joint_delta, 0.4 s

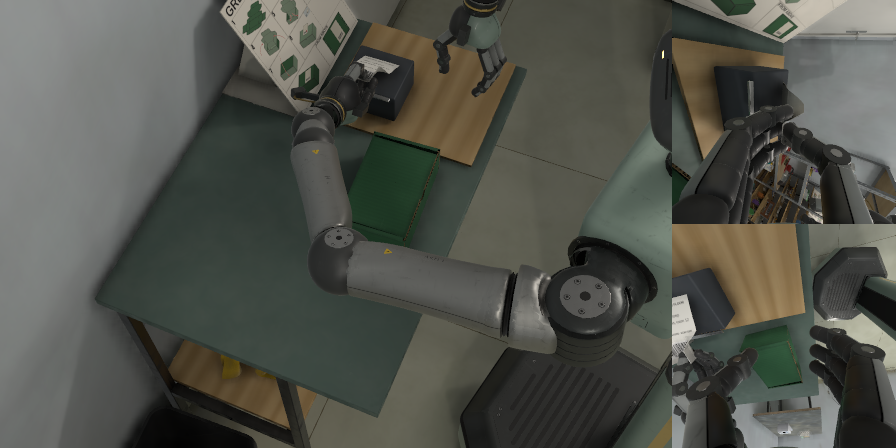R joints 118 46 -111 109 -71 25 -28, 508 -183 1002, -2 24 -97, -100 -7 0, 60, tips 0 -40 145, 23 38 147, 0 38 146, -23 38 146. L joints 84 21 -105 70 -10 25 -102, 691 -109 938, 19 -88 -44, 10 -42 90, 0, tips 0 7 144, 23 1 145, 0 -6 147, -23 0 145. Torso joints 695. Base. Camera -17 823 2371, 33 -38 -86, -81 -59 -5

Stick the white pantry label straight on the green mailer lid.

R500500500501500500501501t500500500i500500500m500500500r500500500 L530529518609475357549500t500494498i500500500m500508497r500500500 B500500500
